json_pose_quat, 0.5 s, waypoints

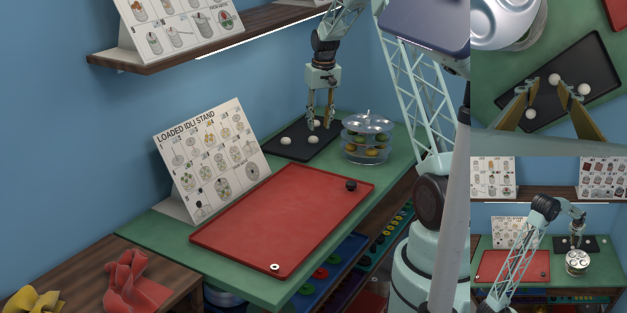R 661 -586 909, 6 -6 -100, 67 74 -1, 52. Camera -175 1226 1715, 51 -74 -43, -83 -56 -2
{"arm": {"position": [0.661, -0.586, 0.909], "rotation": [0.038, 0.361, 0.932, -0.020], "gripper": 0.052}}

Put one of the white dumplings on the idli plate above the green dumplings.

{"arm": {"position": [0.678, -0.576, 0.889], "rotation": [0.047, 0.355, 0.933, -0.019]}}
